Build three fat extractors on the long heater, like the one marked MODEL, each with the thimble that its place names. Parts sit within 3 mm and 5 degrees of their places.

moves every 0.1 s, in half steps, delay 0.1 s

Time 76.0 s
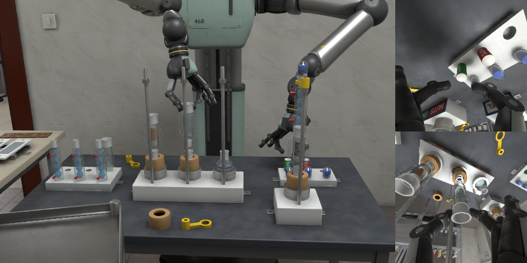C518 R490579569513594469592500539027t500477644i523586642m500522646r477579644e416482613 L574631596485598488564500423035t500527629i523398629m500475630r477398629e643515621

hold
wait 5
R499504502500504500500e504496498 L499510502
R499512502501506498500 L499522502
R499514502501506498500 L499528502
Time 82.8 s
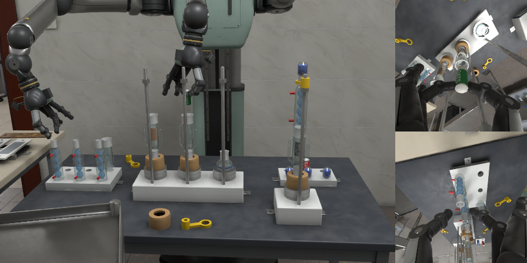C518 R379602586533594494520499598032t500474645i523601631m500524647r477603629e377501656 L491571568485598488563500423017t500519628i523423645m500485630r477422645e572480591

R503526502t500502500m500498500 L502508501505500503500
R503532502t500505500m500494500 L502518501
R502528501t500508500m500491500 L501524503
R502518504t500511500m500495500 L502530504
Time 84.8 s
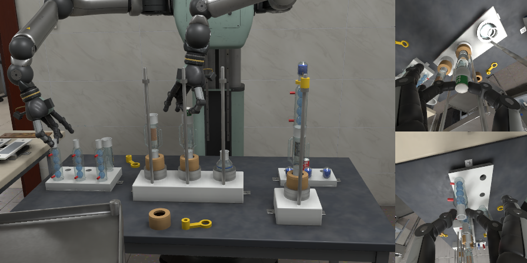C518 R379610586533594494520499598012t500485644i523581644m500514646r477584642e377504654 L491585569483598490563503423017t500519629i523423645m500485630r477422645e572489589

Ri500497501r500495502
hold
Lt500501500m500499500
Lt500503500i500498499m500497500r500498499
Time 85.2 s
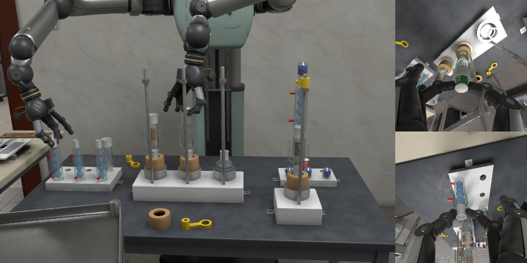C518 R379610586533594494520499598012t500485644i523578645m500514646r477579644e377504654 L491585569483598490563503423020t500521629i523423645m500483631r477422645e572489589

Lt500508501i500491495m500492499r500491495
Lt500507500i500486493m500492500r500486492
Lt500504500i500482490r500486492
Lm500498500r500487491
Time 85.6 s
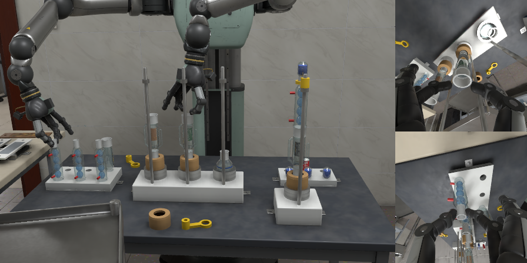C518 R379610586533594494520499598012t500485644i523577645m500514646r477579644e377504654 L491585569483598490563503423033t500527629i523412640m500476630r477412640e572489589

Li500490492r500489492
Li500494495r500492493
Lr500495496
hold
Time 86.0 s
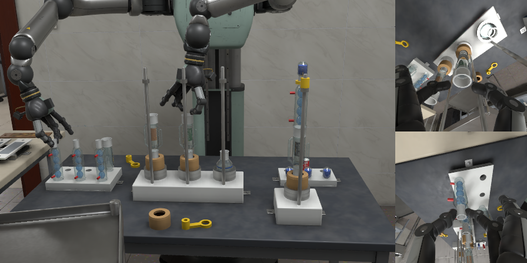C518 R379610586533594494520499598012t500485644i523577645m500514646r477579644e377504654 L491585569483598490563503423035t500527629i523401632m500475630r477399631e572489589

Li500498498
hold
Li500499499
Li500497497
Li500497497
hold
Li500497497
hold
L503496502
R503492502 L503486502
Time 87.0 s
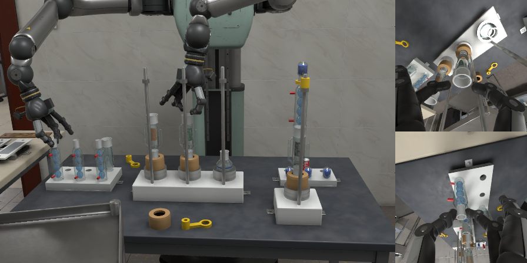C518 R379610586533594494520499598012t500485644i523577645m500514646r477579644e377504654 L491585569483598490563503423035t500527629i523400631m500475630r477398629e572489589

R503484502 L503476502
R502470501 L511468505e507474505
R502456504 L523466509e517476504
R505436503500502500500 L547478513e542488502
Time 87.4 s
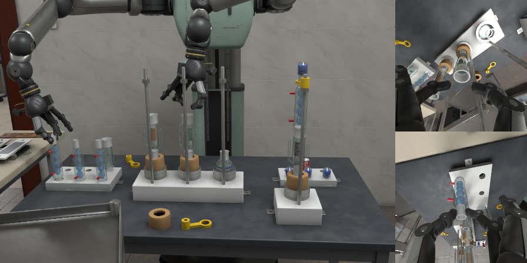C518 R379606586533594494520499598012t500485644i523577645m500514646r477579644e377503655 L492579569483598489563502423035t500527629i523400631m500475630r477398629e573486590

R509418501500504500500 L571494520500502500500e561496503
R513404499500510500500 L593510523e583502506
R519398501500514500500 L604520525499504502500e599510512
R527396499500520500500t500522489m500466480r500499501 L608524526499504502500e601514518
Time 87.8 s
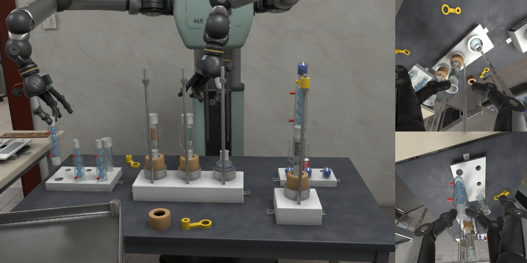C518 R380588586533594492526499597012t500485644i523577645m500514646r477579644e375498660 L508579573483598489562502422035t500527629i523400631m500475630r477398629e587484591

R534398499502526501500 L610524524499504502500e598514526
R543404498502530501500 L609522518499506502500
R554406496500532500500 L611526511500506500500
R565412494500532500500 L611528503500506500500
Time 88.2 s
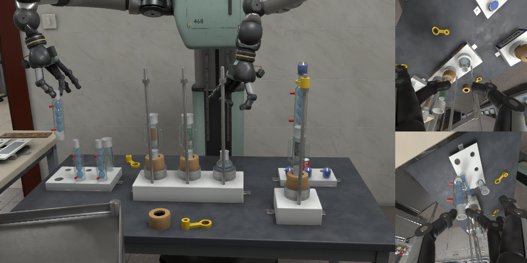C518 R388567585530594485545500589012t500485644i523577645m500514646r477578645e374494668 L532585577481598489559502419035t500527629i523400631m500475630r477398629e610487597

R571420492501534498500 L609526497497504501500
R582428490501534498500e504470498 L611528493497504501500e586520559
R588436492500534500500e507464490 L610528488499504502500e576518562
R593442491500534500500e511460481 L609528482499506502500e566520562
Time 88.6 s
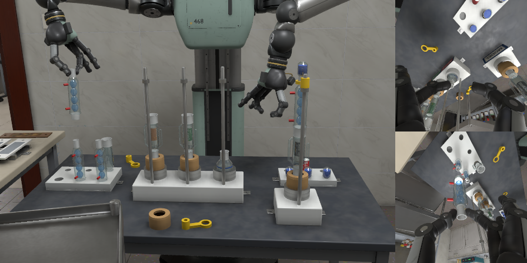C518 R404550582525594478566500575012t500485644i523577645m500514646r477578645e374490670 L556591577480597489556502417035t500527629i523400631m500475630r477398629e631492609

R597452489499534497500e515458471 L604528482497506501500e556520560
R600458488499536497500e520454463 L593524481e544516549
R601466487500536500500e527446453 L580520482e530514538
R603472488500534500500e536438447 L565518484500500500500e521510526
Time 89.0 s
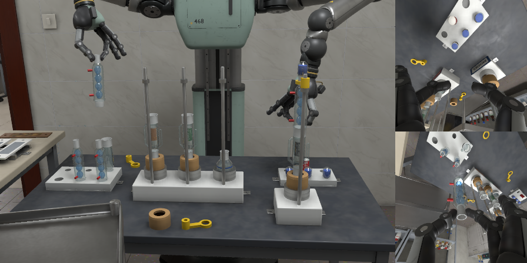C518 R425540579518594472584500555012t500485644i523577645m500514646r477578645e377481665 L577597573479597488553501415035t500527629i523400631m500475630r477398629e644496622

R603474488501534498500e543438440 L549514485
R604474489499536497500e553442432 L533508491
R603478488498536499500e565436433 L519504496
R604480489498534499500e581428434
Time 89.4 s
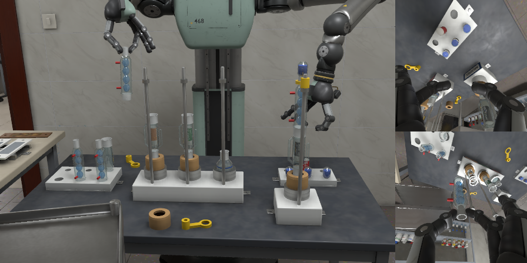C518 R448535575510594467595501531012t500485644i523577645m500514646r477578645e386468652 L587600570479597489553502415035t500527629i523400631m500475630r477398629e648497627

R604478489501534498500e590434433 L503498502
R603482488501532498500e592450432
R597490489498526499500e596454444
R589498490498520499500e594456458
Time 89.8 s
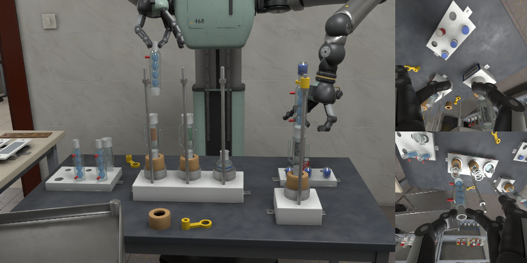C518 R470532572502594466600501507012t500485644i523577645m500514646r477578645e405454638 L588600570479597489553502415035t500527629i523400631m500475630r477398629e648498627

R579504491498516499500e588470460 L496496502
R565516494499510497500e568492461
R548524494501506498500
R529528496
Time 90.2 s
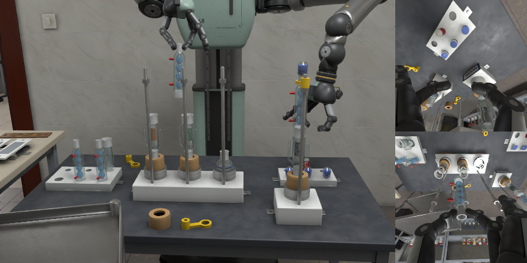C518 R487534570499594466600500497012t500485644i523577645m500514646r477578645e423447630 L588600570479597489553502415035t500527629i523400631m500475630r477398629e648497627

R517528500498502499500
R508526503
R501520503
R498512503
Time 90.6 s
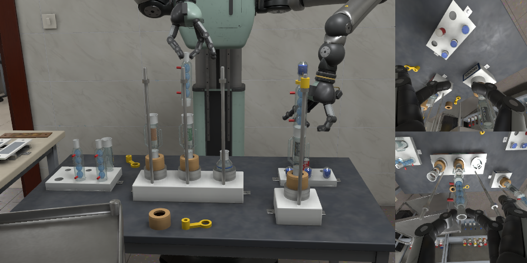C518 R491540569498594465600500495012t500485644i523577645m500514646r477578645e428449625 L587600570479597489553502415035t500527629i523400631m500475630r477398629e648497627

R498506503
R498502503
hold
hold
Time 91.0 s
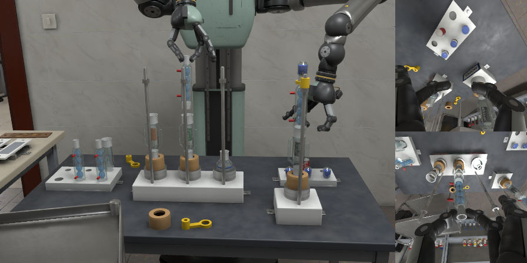C518 R491542569498594465600500495012t500485644i523577645m500514646r477578645e428451624 L587600570479597489553502415035t500527629i523400631m500475630r477398629e648497627

R498498503
hold
R495500504 L496498502
hold
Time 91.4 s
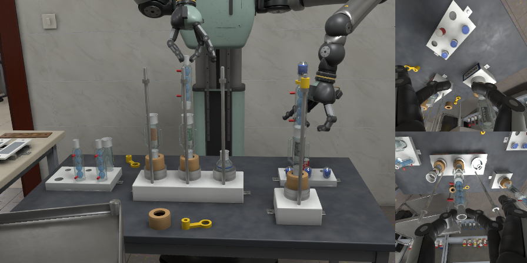C518 R491542569498594465600500495012t500485644i523577645m500514646r477578645e428451624 L587600570479597489553502415035t500527629i523400631m500475630r477398629e648497627

R495498504 L496498502
hold
hold
hold
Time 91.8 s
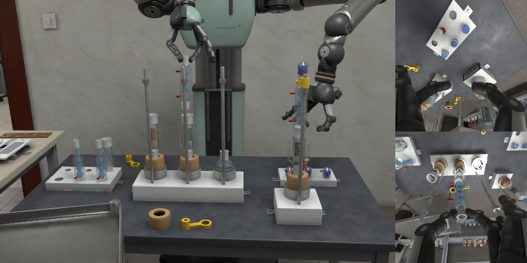C518 R490542569498594465600500495012t500485644i523577645m500514646r477578645e428451624 L587600570479597489553502415035t500527629i523400631m500475630r477398629e648497627

hold
hold
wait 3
R496500502500496500500
R496500502499492497500
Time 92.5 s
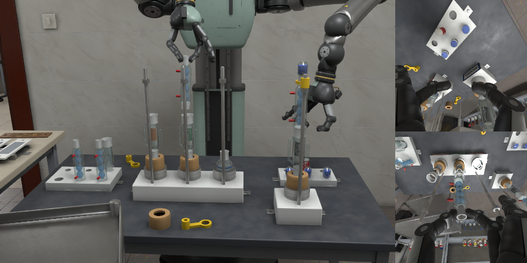C518 R490542569498594465600500495012t500485644i523577645m500514646r477578645e428451624 L587600570479597489553502415035t500527629i523400631m500475630r477398629e648497627

R496502502501490496500
R496504502499490497500
R496506502499492497500
R496506502499492497500
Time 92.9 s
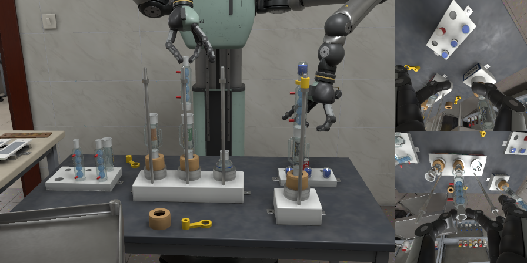C518 R490543569502594465600498502012t500485644i523577645m500514646r477578645e425452624 L587600570479597489553502415035t500527629i523400631m500475630r477398629e648497627

R496506502499490497500
R496508502499490497500
R496512502
R498514503
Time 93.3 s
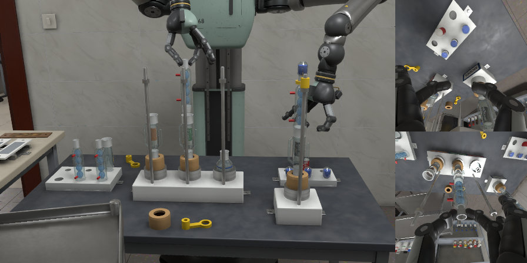C518 R489545569506594466600496509012t500485644i523577645m500514646r477578645e421454624 L587600570479597489553502415035t500527629i523400631m500475630r477398629e648497627

R501514503
R501512503
R498506503
hold
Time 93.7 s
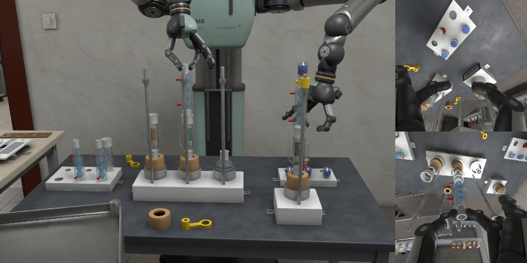C518 R490548569507594466600496509012t500485644i523577645m500514646r477578645e421456623 L587600570479597489553502415035t500527629i523400631m500475630r477398629e648497627

hold
hold
R498504503e504500498
R498512503t500516493m500473486e505502496
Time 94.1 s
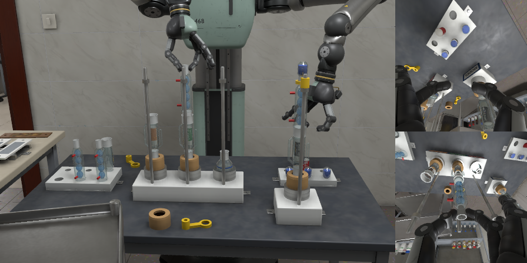C518 R489549569507594466600496509012t500485644i523577645m500514646r477578645e421456623 L587600570479597489553502415035t500527629i523400631m500475630r477398629e648497627

R498512503t500506498m500490496
R499508502t500499500m500500501
R499504502m500501500
R498502503t500499500
